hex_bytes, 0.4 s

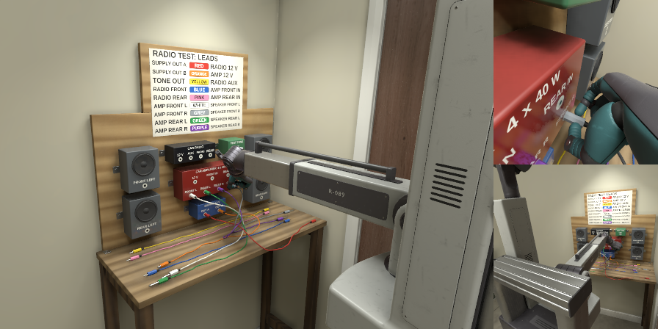R -46 417 1286, -36 87 34, 68 0 73, 0, tips 15 35 106, 19 59 103, 7 32 70, -8 29 63, -18 31 56. Base. Camera 1419, 1 24 97, 100 -2 0

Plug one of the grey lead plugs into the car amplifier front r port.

800800800800800800F1C8117A78077EF85F81080080485080380683F7FE7FF848800800800
